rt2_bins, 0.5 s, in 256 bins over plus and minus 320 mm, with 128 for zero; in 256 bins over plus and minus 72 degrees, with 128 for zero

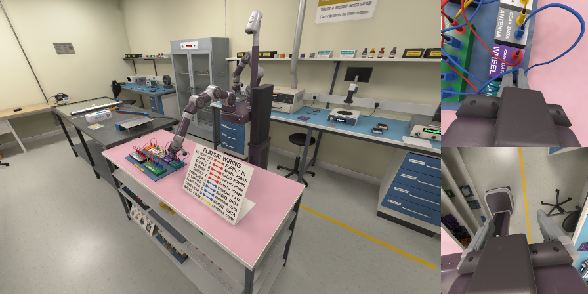R 309 -273 312, 0 0 -100, 0 -100 0, 94. L 234 657 66, 57 -4 -82, -5 -100 1, 12. Base. Camera -843 1335 773, 58 -67 -47, -77 -64 -3

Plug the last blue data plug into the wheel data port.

0 128 128 128 128 128 128 0 128 128 126 128 128 128 255 128 128 128
